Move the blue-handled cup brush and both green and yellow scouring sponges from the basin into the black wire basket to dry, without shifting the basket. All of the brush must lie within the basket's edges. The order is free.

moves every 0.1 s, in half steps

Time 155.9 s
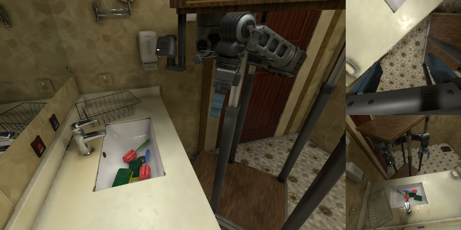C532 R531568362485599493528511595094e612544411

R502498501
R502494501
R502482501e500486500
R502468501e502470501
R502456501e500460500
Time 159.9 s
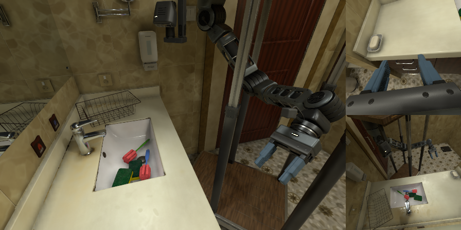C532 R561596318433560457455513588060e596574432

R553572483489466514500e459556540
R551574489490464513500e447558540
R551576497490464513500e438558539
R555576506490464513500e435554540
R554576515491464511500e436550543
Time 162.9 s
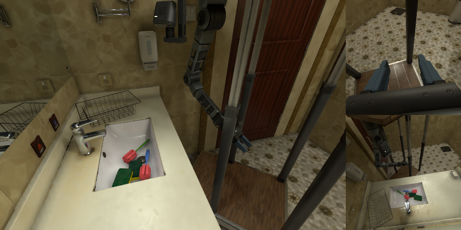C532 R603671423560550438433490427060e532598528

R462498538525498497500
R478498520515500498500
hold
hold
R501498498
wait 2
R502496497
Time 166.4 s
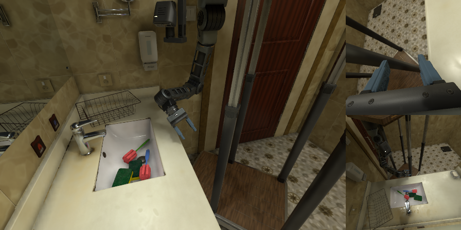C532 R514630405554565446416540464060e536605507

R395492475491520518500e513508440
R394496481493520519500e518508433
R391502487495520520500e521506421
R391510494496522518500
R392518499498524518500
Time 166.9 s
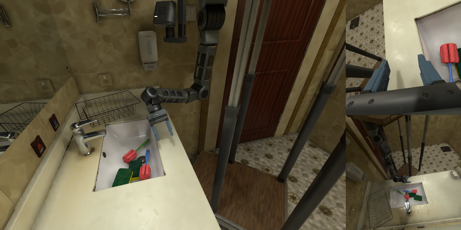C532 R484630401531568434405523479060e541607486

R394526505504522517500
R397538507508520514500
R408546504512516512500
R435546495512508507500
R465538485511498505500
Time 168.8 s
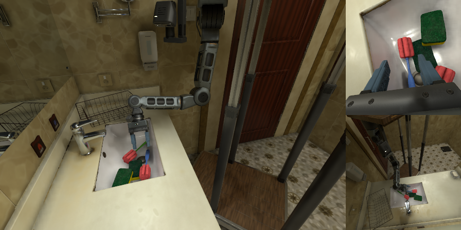C532 R457645400515577438401514493060e536601458

R507526497
R507530497
R506534494
R506534494e501498494
R506538494
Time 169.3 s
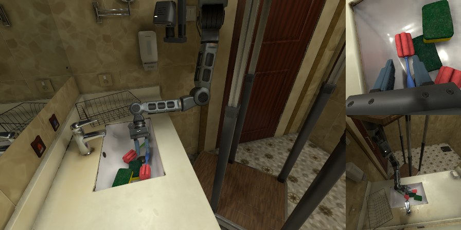C532 R458654399515577438401514493034e536601458

R507542493
R506554494
R506560494500500500492
R503548495
R501532498
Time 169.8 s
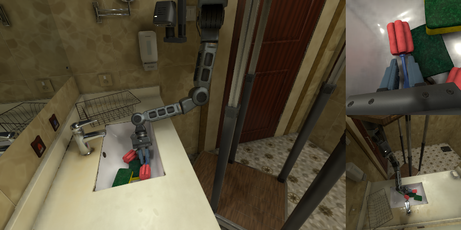C532 R459669397516577438401514492022e534600457

R502514501
hold
hold
R503496499500500500486
hold
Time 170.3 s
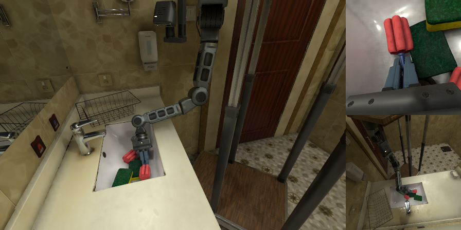C532 R459672397516577438401514493009e533600457

hold
hold
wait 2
R502470501
R502440501
R502416501497500501500
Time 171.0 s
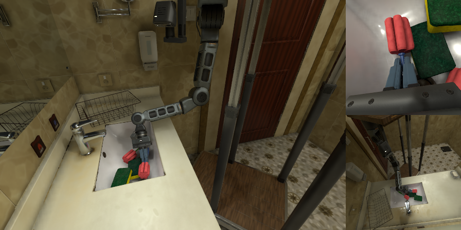C532 R459665397515577438401514493008e535601458

R504400505496500500500e516504505
R507394511492500497500
R508394514488498497500
R507408519484498495500
R507424519484500495500
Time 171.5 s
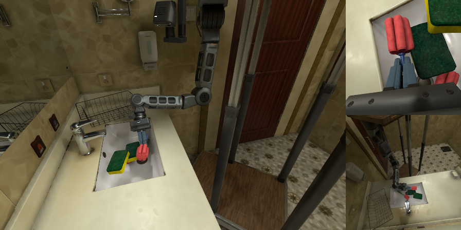C532 R460639400517571432402515491008e538602461

R507458511
R505484503
hold
R500498500
hold
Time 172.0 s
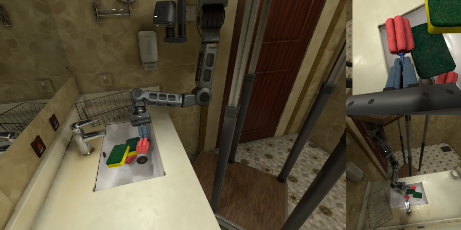C532 R461634401518568429402516491008e538602462

hold
hold
hold
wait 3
R503472521496500500500
R504448547493502500500e505506519
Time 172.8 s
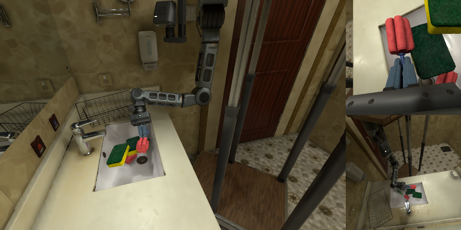C532 R461632403517567428402516491008e538603463

R502432565490504501500e504510531
R501424574489506498500e496512552
R498424579489508498500e492512566
R495426584489510498500e494510562
R491432584491514499500e497506543
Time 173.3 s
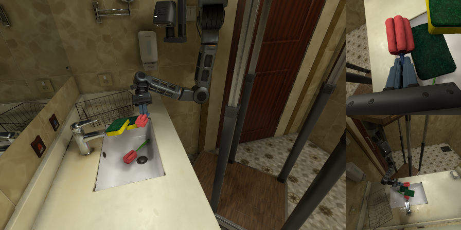C532 R460612424512560421401516497008e538606477

R484438587491520499500e496504533
R473446589493524500500e494502525
R464454593496530500500e491500515
R454468587498534499500e486498503
R444480579500536500500e482498496
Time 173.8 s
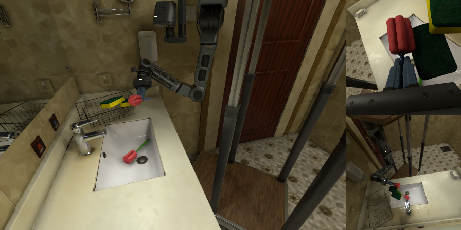C532 R451599448492556418404517521008e536606482

R438490565503536499500e479496489
R435500556506538499500e475494480
R430508548508538498500
R425512541509538496500
R421516533510536495500
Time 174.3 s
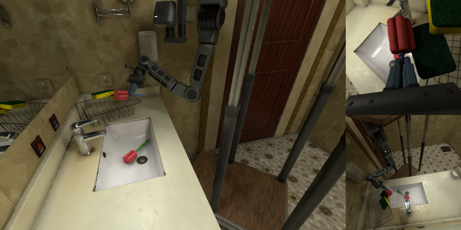C532 R432600464466561428418517554008e528604476

R415520527511536493500
R413522524511536490500
R409524519511536490500
R406528512512536488500
R407532506510534487500
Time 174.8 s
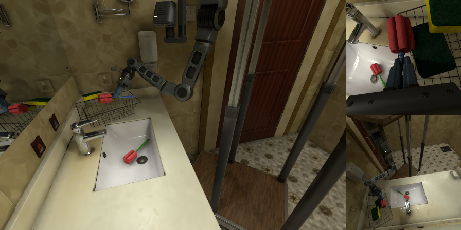C532 R407608471451571449442518579008e512597465

R425550503508526491500
R447570502507518493500
R474578500505510496500
R492578497e512506503
R502570497
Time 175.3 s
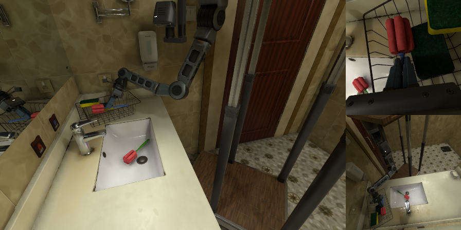C532 R394627472449576460455517588008e507594462

R504560498
R503546499
R503528499
R503512499
hold
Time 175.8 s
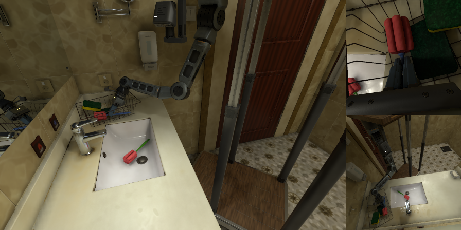C532 R394638472449576460455516588008e509595464

hold
hold
R502496501500500500523
hold
hold
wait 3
